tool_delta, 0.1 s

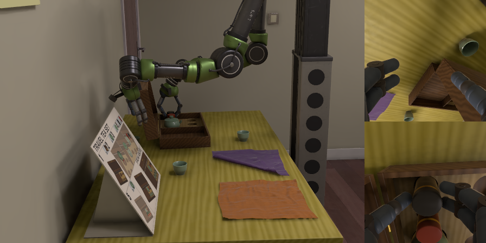R -76 564 2116, 1 100 0, 99 -1 10, 36, tips 0 -26 145, 12 27 146, -12 27 146. L -182 448 1654, 16 95 27, -45 -18 88, 68, tips 0 43 145, 12 -42 147, -12 -41 146. Base. Camera 619, -1 27 96, 100 3 0

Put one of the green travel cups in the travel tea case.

R500499496500500500503t500498500i500501500m500501500 L500500500500500500499t500499500i500500500m500500500 B500500500
